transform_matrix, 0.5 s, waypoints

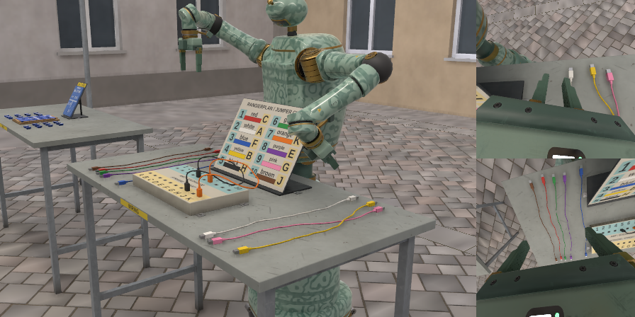R 417 -187 1234, 0 0 -100, -35 94 0, 110. L 112 496 979, -66 -32 -69, -15 94 -29, 27. Base. Camera 850 1951 1395, -28 -93 -24, -96 29 -1
right matrix: -0.938 -0.346 0.004 0.417 -0.346 0.938 0.002 -0.187 -0.005 0.001 -1.000 1.234; gripper: 0.110
left matrix: -0.740 -0.150 -0.655 0.112 0.091 0.944 -0.318 0.496 0.666 -0.295 -0.685 0.979; gripper: 0.027
base: 0.000 0.000 0.000

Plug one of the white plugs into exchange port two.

right matrix: -0.938 -0.346 0.005 0.417 -0.346 0.938 0.002 -0.187 -0.005 0.000 -1.000 1.234
left matrix: -0.514 -0.306 -0.802 0.052 -0.167 0.952 -0.256 0.510 0.842 0.002 -0.540 0.896
